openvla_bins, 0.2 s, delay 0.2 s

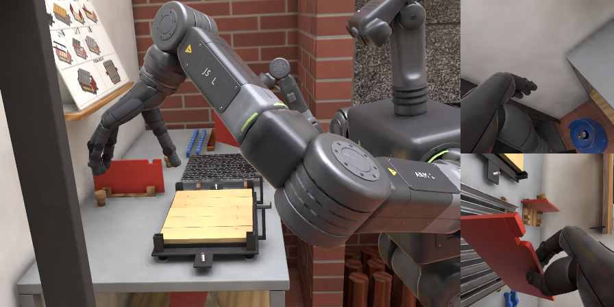R 20 -115 1492, -39 62 68, -72 26 -65, 3, tips 16 36 124, 23 54 126, 7 54 125, -10 42 56, -22 42 51. L -147 13 707, 9 93 35, 99 -5 -12, 96, tips 15 12 123, 21 -106 124, 4 -106 125, -13 -107 122, -28 -104 102. Base. Camera 1364, -5 -95 -31

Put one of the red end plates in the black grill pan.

117 141 89 127 97 117 0 128 128 128 128 128 128 128 128 128 128 128 128 128 128 128 128 128 128 128 128 128 255 128 128 128 128 128 128 128 128 128 128 128 128 128 128 128 128 128 128
